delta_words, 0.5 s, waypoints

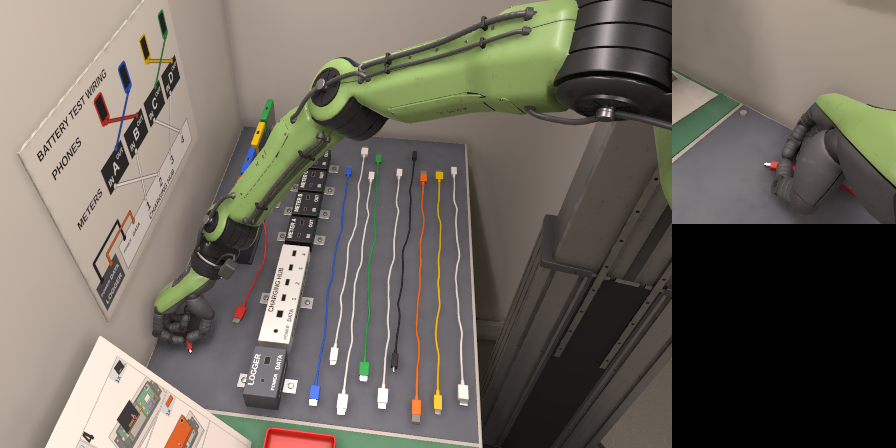R -249 817 495, 10 90 -42, -99 6 -11, 0, tips 18 38 105, 19 57 108, 6 44 75, -10 41 66. Base. Camera 824, 0 73 69, 100 0 0

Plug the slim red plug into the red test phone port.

R right 9 down 2 away 2 ccw 2 open 1t499497502i499500500m499500500r500500500 B500500500
